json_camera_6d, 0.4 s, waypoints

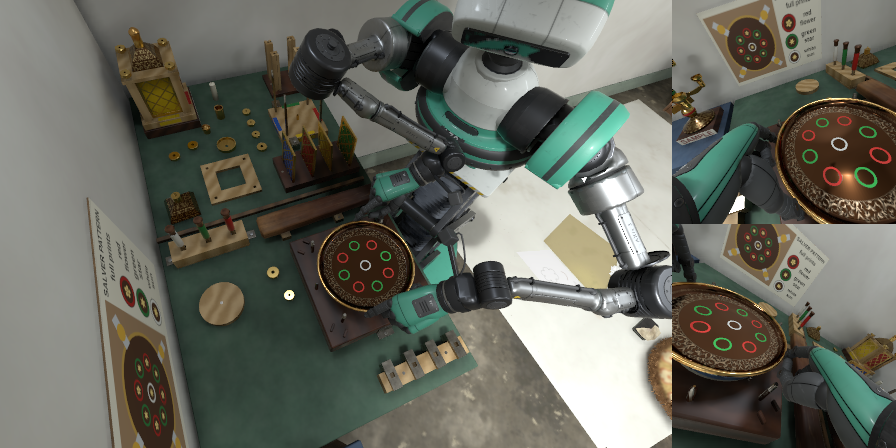R 103 -23 851, -25 57 78, -94 4 -33, 0, tips 33 78 95, 29 108 122, 5 40 64, -10 37 58, -22 37 54. L 116 163 729, -24 18 95, 88 -37 29, 65, tips 11 6 124, 10 -105 123, 6 -43 74, -10 -40 66, -21 -39 58. Base. Camera 805, 8 -50 -86
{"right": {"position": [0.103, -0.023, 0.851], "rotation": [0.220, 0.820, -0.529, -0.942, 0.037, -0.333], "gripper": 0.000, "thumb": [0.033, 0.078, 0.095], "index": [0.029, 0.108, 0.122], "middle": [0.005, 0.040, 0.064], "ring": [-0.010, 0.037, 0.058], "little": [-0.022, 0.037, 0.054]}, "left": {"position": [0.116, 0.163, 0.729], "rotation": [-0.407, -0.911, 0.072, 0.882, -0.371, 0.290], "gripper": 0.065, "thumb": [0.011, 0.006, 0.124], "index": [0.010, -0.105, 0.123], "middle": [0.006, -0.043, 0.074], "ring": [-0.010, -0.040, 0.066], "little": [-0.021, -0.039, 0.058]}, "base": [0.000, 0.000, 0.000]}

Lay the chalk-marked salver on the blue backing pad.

{"right": {"position": [0.103, -0.008, 0.867], "rotation": [0.254, 0.813, -0.524, -0.934, 0.066, -0.351], "gripper": 0.000, "thumb": [0.033, 0.078, 0.095], "index": [0.044, 0.111, 0.119], "middle": [0.005, 0.040, 0.063], "ring": [-0.010, 0.037, 0.058], "little": [-0.022, 0.038, 0.055]}, "left": {"position": [0.112, 0.166, 0.754], "rotation": [-0.387, -0.920, 0.070, 0.892, -0.354, 0.281], "gripper": 0.045, "thumb": [0.016, -0.008, 0.126], "index": [0.015, -0.086, 0.127], "middle": [0.006, -0.043, 0.071], "ring": [-0.010, -0.040, 0.063], "little": [-0.021, -0.040, 0.057]}, "base": [0.000, 0.000, 0.000]}
